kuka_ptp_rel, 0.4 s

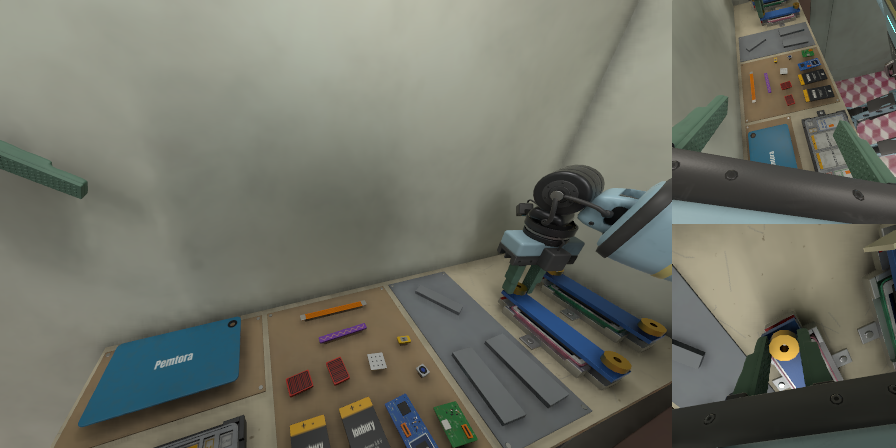R joints 119 61 -78 90 -91 101 33, 542 -412 47, 0 0 -100, -7 -100 0, 28. L joints 106 60 -25 112 -51 90 -40, 404 227 298, 8 -81 -58, -95 12 -29, 110. Torso joints 351. Base. Camera 224 -9 394, 87 -9 -49, -10 -100 0

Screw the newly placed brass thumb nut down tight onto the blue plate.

R: PTP_REL {A1 1.05, A2 0.27, A3 -0.96, A4 0.12, A5 0.42, A6 -0.37, A7 50.63}
R: GRIP(20.3)
L: PTP_REL {A1 0.54, A2 -0.19, A3 -0.04, A4 -0.22, A5 0.04, A6 0.22, A7 0.24}
SET_torso({t1 -2.2})
